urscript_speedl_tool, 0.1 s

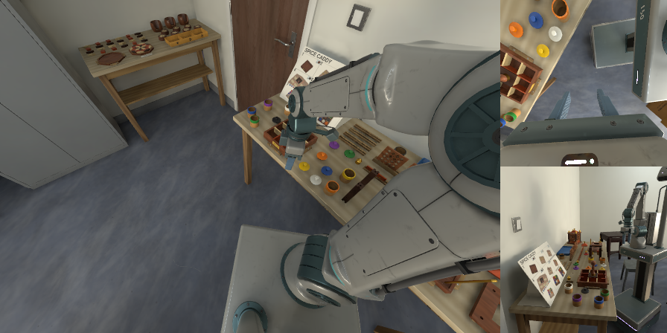R 132 489 359, 0 100 0, -23 0 -97, 51. Base. Head 9 56. Camera 738, 0 83 56, 100 0 0

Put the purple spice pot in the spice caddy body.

speedl(in_tool([-0.005, 0.004, -0.002, 0.00, 0.00, 0.00]), a=5)
rq_move(138)
set_base([0.186, 0.004, 0.53])
set_head([0.00, 0.00])
